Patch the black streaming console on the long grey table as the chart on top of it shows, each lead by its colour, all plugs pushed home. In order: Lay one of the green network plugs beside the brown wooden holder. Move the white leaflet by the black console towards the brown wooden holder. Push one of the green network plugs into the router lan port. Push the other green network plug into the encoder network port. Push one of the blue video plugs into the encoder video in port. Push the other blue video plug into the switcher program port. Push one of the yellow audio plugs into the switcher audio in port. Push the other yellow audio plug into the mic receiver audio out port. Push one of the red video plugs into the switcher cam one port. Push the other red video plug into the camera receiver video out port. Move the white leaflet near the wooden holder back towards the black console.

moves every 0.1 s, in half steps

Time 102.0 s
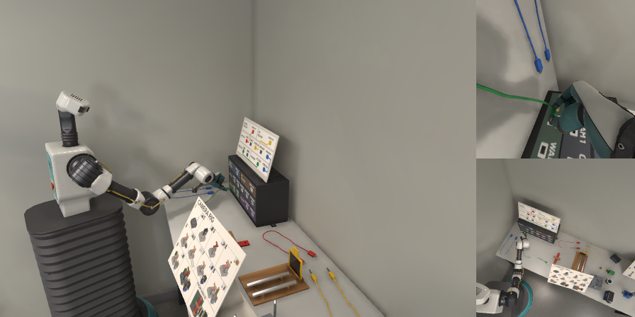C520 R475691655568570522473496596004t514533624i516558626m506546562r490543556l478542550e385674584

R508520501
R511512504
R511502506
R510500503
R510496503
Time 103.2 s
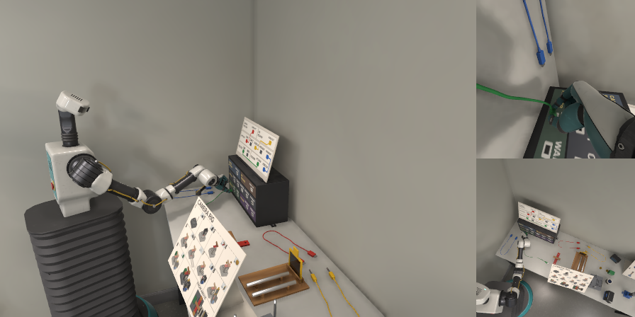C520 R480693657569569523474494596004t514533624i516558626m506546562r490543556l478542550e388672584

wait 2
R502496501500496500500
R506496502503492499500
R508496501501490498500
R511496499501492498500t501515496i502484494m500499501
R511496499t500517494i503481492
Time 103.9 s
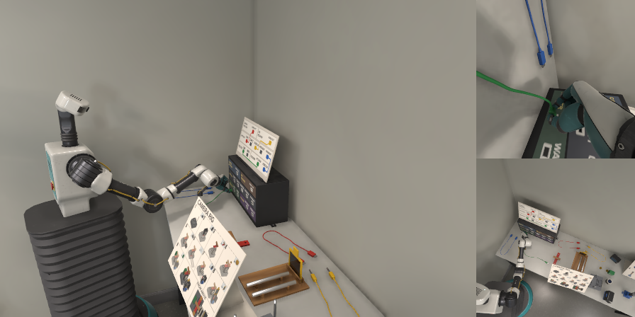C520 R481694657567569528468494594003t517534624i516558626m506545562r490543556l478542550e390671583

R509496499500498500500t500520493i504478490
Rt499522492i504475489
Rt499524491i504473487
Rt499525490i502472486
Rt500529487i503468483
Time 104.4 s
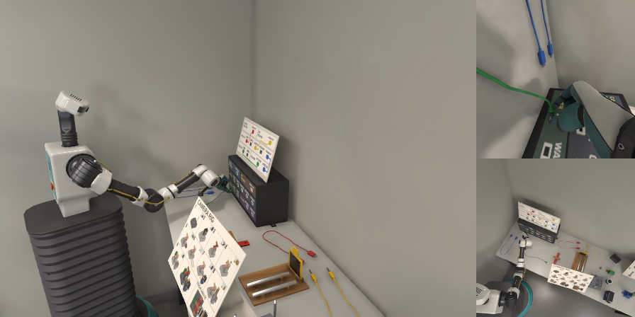C520 R481694657566569528467493594002t518535624i517558626m506545563r490543556l478542550e391670583

Rt501536482i507462477
Rt501537481
R511496499499494497500i508461476
R513496498499488497500
R517496499501488498500
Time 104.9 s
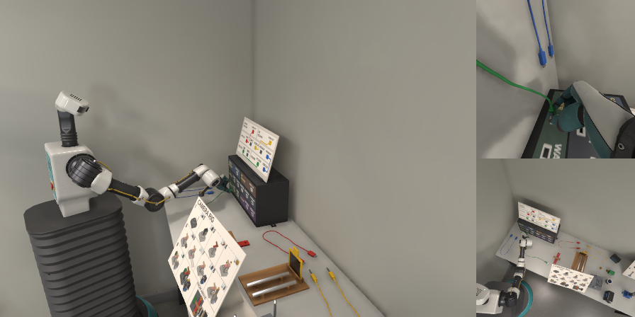C520 R481694658565569531463494593001t519536624i516559626m506545563r490543556l478542550e393669583

R521494501501492498500
R523494501t498533483
R523494501501498496500t500534482i508459477
hold
Rt497528484i509456475
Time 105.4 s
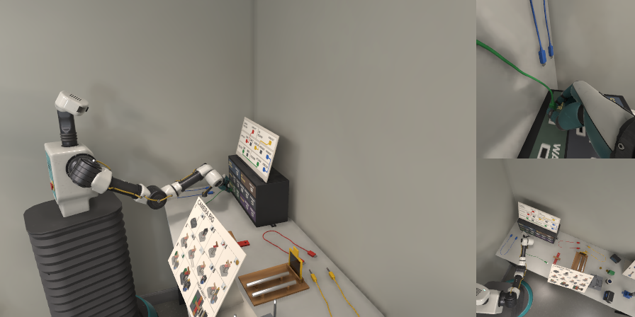C520 R483693658564569535458493591000t525545621i515564627m506545563r490543556l478542550e396665583

Rt494525486
hold
hold
R511498497t492523487
R513498498
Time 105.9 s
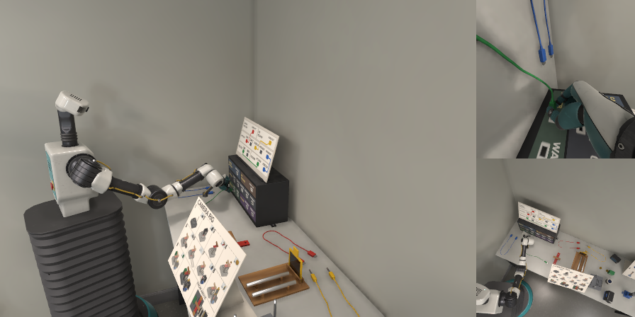C520 R484693658564569535458493591000t526546620i515565627m506545563r490543556l478542550e396665583

R515498499499500497500
R515498501
R515498501t490522488
hold
hold
R509498499501508498500
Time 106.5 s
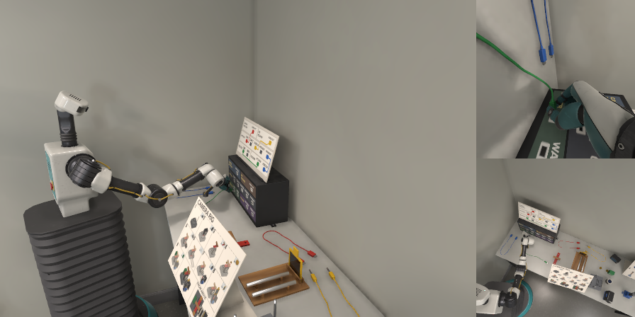C520 R484693658563569535457494590000t527546620i515565627m506545563r490543556l478542550e397664583

R505496497501514498500t489521489i509454474
R499496497501516498500
R495496496501516498500
R497494497
hold
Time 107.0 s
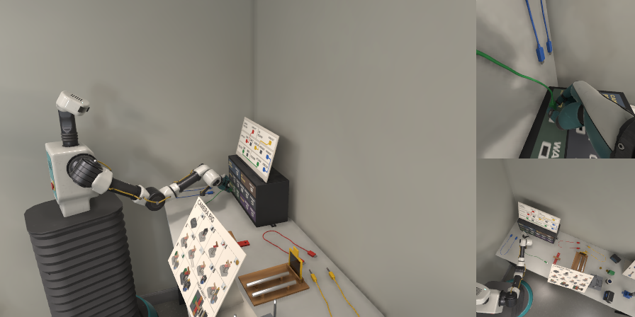C520 R483693658567569528467493594000t524545621i515565627m506545563r490543556l478542550e393668584

Rt490523487i509453473
hold
Rt490521489i509455475
R495496496t489519491i508457478
R491496495t489517492i508459479
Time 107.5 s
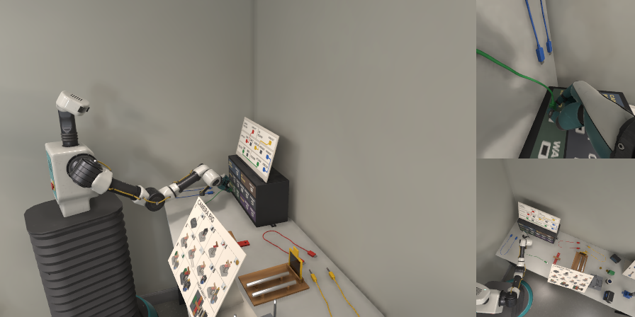C520 R483693658567569528467493594000t524544621i515564627m506545563r490543556l478542550e392669583

R483498494t488517492i507460481
R477498493498502499500t491520491i507463482
R471508493496502501500t495521491i505470486
R471514493493502502500t503517494i503481492m500501499
R471522493490502505500t513512497i501490496
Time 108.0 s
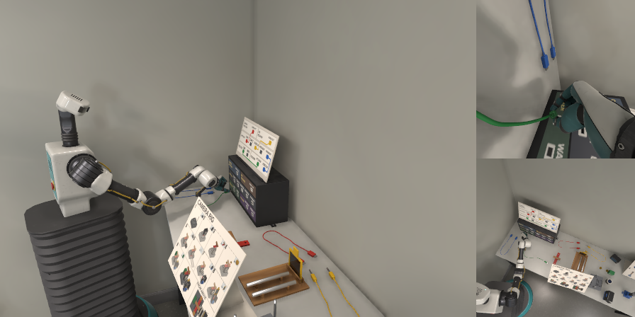C520 R478695656567570526468496595000t502536622i518553624m506545562r490543556l478542550e387674583

R475524492490502505500t517512498
R481526494492502504500t516514497i499491497m500500501
R489522496i500490496
R492516499497500501500
R496510501
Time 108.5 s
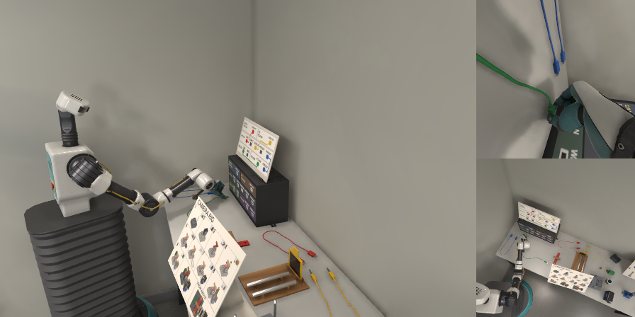C520 R474702654565573521469500595003t517534625i516559626m506545563r490543556l478542550e384676583

hold
hold
R498498499t504515495i502488497
hold
Rt503511496i501491497
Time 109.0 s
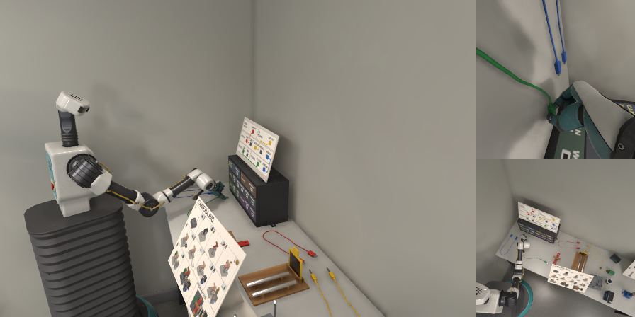C520 R474702654565573521469500595003t518535624i516560626m506546563r490543556l478542550e384676583

Rt500503499i500496498
Rt500498500i500500499
Rt500496500i500502499
Rt500494500i499504500
Rt499490500i499509500m500498504r500498504l500499503
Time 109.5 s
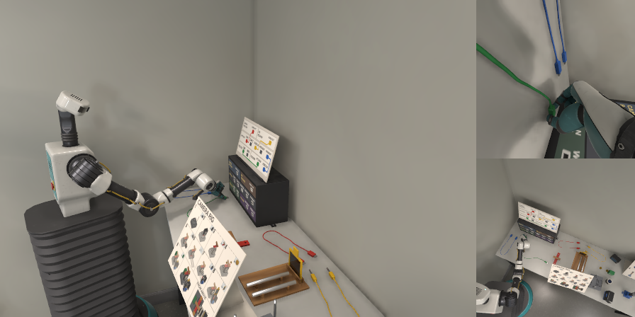C520 R474703654565573521469500595008t517531624i515563625m506546563r490543556l478542550e384676583

Rt499490500i500507500m500499504
Rt498492500i500503500m500500505r500498507l501498506
Rt499499500m500500503r500500504l500499503
Rt499502500r500500502
Rt500503500m500500502r500500502l500500502
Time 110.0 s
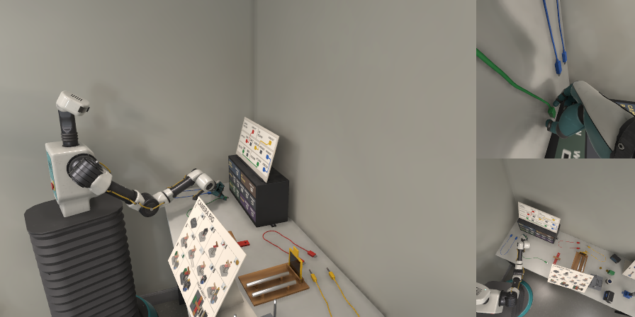C520 R474703654565573521469500595018t515523624i515569626m506544569r490541563l478540556e384676583

Rm500500502
R496496501m500500502r500500502
Rm500500502r500500502l501500502
Rm500500502
R496492501m500500502
R494486500m500500502
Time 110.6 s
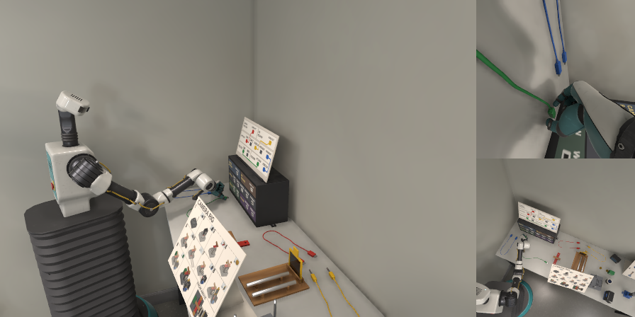C520 R473703654565573521469500595017t515525624i515569626m507544572r490541566l479539559e384676583

R492478499m500500502
R490472499
R488466498
R486464498
R486468498
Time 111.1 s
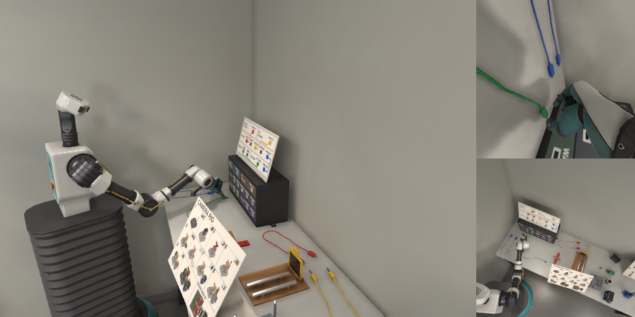C520 R471696654565573521469500595017t515525624i515569626m507544574r490541566l479539559e383676584

R489476496
R492484498
hold
hold
hold
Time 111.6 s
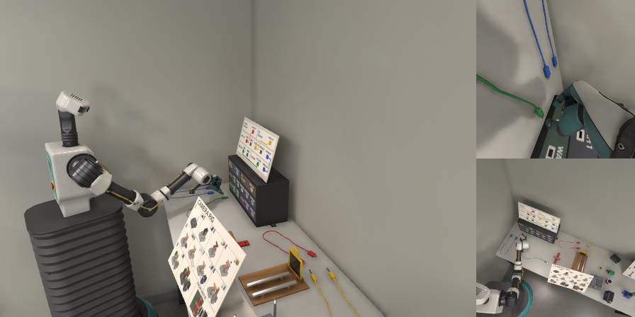C520 R470693653565573521469500595017t515525624i515569626m507544574r490541566l479539559e382676584

R499506497502494501500i500498500
R499518496504486501500t500506499i501492498
R502528492504484501500t500502500i500498500
R503530490504484499500t501507499i501493499m500500499r500500499l500500499
R500528494t500499501i500502501m500500501r500499500l500499500
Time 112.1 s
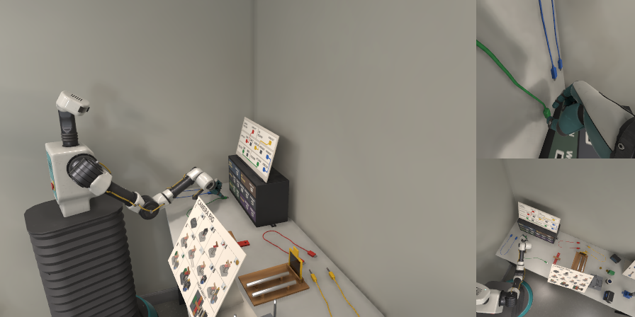C520 R471699652562573530459498591008t516530624i516563625m507544573r490541565l479539559e385677580

R499522497500496500500m500500501
R497514503i499504500l500500501
R497508501
hold
hold
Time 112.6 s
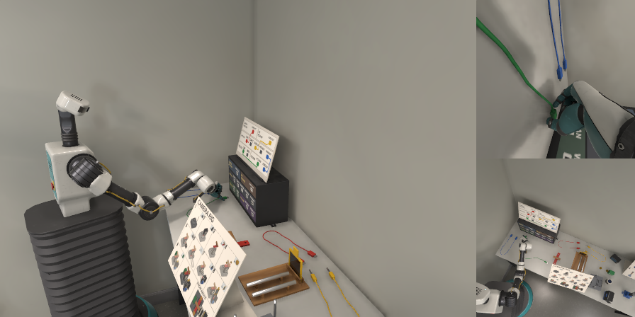C520 R471703652561573530458498591013t515527625i515566625m507544575r490540566l479539560e386678579

hold
Rt500507500i500496501
hold
Rt500507500i500495500
Rt501506500i501492500
Rt501506500
